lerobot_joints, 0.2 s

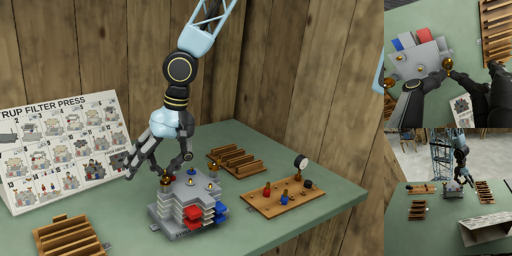R joints -24 68 22 97 -46 20 -18, 547 468 1023, -2 12 -99, -7 99 12, 4, tips 0 -14 175, 30 97 176, 0 13 178, -30 99 175. Torso joints 905. Base. Camera -208 553 1481, 90 -18 -40, -17 -98 6
{"j1.pos": -24.4, "j2.pos": 67.6, "j3.pos": 22.4, "j4.pos": 96.8, "j5.pos": -45.7, "j6.pos": 20.2, "j7.pos": -17.7, "grip.pos": 3, "thumb_x.pos": 0.0, "thumb_y.pos": -14.3, "thumb_z.pos": 174.9, "index_x.pos": 30.3, "index_y.pos": 97.3, "index_z.pos": 175.8, "middle_x.pos": 0.0, "middle_y.pos": 12.9, "middle_z.pos": 177.6, "ring_x.pos": -30.3, "ring_y.pos": 99.0, "ring_z.pos": 175.1, "t1.pos": 905.0, "forward.pos": 0.0, "left.pos": 0.0, "turn_left.pos": 0.0}

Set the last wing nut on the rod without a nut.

{"j1.pos": -25.3, "j2.pos": 67.3, "j3.pos": 21.8, "j4.pos": 96.8, "j5.pos": -45.6, "j6.pos": 20.5, "j7.pos": -17.0, "grip.pos": 16, "thumb_x.pos": 0.0, "thumb_y.pos": -27.3, "thumb_z.pos": 174.9, "index_x.pos": 30.3, "index_y.pos": 112.3, "index_z.pos": 166.8, "middle_x.pos": 0.0, "middle_y.pos": 23.9, "middle_z.pos": 177.6, "ring_x.pos": -30.3, "ring_y.pos": 113.0, "ring_z.pos": 166.1, "t1.pos": 905.1, "forward.pos": -0.1, "left.pos": 0.0, "turn_left.pos": 0.0}
